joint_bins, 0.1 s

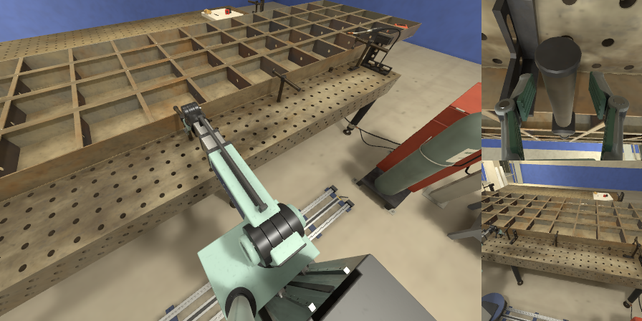R joints 1 94 62 62 0 -65 -6, 742 -14 170, 48 -1 -87, -7 100 -5, 60. Torso joints 663. Base. Camera 16 130 823, 49 -32 -81, -55 -84 0

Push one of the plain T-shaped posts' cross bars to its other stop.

128 128 128 128 128 128 128 53 128 128 128 128
